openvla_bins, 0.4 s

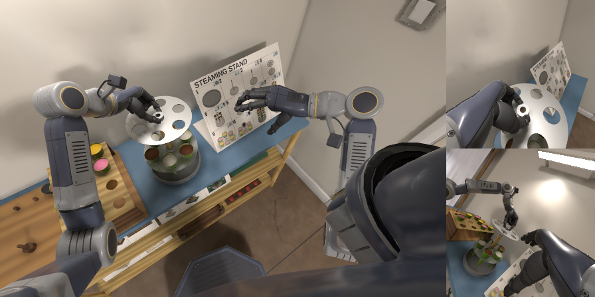R 86 -77 550, -55 30 78, -78 -52 -35, 96, tips 15 -12 123, 21 106 124, 4 106 125, -13 107 122, -28 104 102. L -193 -98 599, 52 44 73, 5 84 -54, 13, tips 17 -28 125, 15 -66 126, 7 -45 63, -11 -43 56, -22 -42 51. Base. Camera 734, 0 -54 -84

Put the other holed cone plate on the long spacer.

128 128 128 128 128 128 255 128 128 128 128 128 128 128 128 128 128 128 128 128 128 128 128 131 132 131 125 126 0 128 128 128 128 128 128 128 128 128 128 128 128 128 128 128 128 128 128
